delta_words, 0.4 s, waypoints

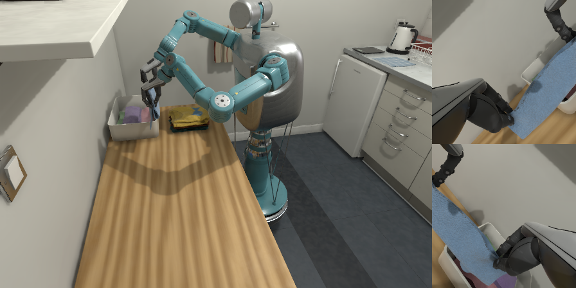R -339 524 1308, -6 100 -2, -93 -7 -37, 3, tips 15 34 125, 22 53 126, 3 52 127. L -285 525 1090, -7 100 -1, 99 7 11, 0, tips 14 -34 125, 21 -49 125, 4 -50 126. Base. Camera 772, 0 56 83, 100 0 0

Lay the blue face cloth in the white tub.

R near 1 tipaway 0 close 3t505543477i495470484m502483489 L near 1 tipaway 0 close 1t507457478i497526485m502516490 B505399500
